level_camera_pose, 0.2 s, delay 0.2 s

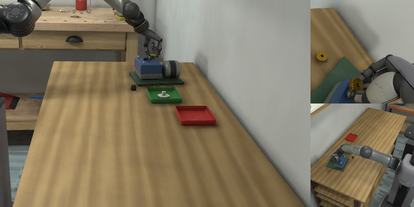R 11 460 1841, -1 100 1, 98 0 18, 10, tips 14 24 105, 14 56 105, 5 37 54, -8 35 48. Base. Camera 549, 1 34 94, 100 -4 0
R503615710499600501598500518010t500500500i500500500m500500500r500500500 B500500500

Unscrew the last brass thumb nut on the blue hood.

R503615710500600501542499591000t500511497i501489497m500500499r500501499
